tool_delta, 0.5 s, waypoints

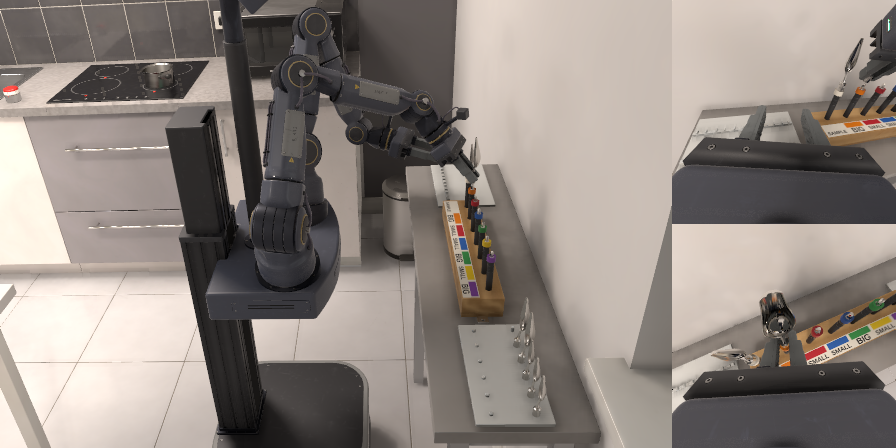R 302 744 1417, 61 75 -26, -39 -1 -92, 12. L 236 773 1626, 93 22 -29, -30 0 -96, 50. Base. Camera 916, -3 52 85, 100 5 0

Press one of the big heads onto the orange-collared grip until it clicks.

R486501516500497500488 L500500499 B500500500
